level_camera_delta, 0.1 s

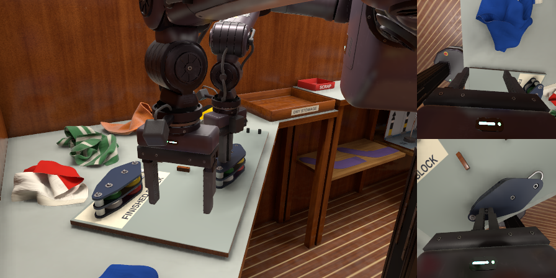R 42 335 722, 0 100 0, 69 0 72, 8. L -43 269 420, 0 100 0, -96 0 28, 79. Base. Camera 416, 0 37 93, 100 0 0

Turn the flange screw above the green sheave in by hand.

R500499499499557500493 L500500500 B500500500
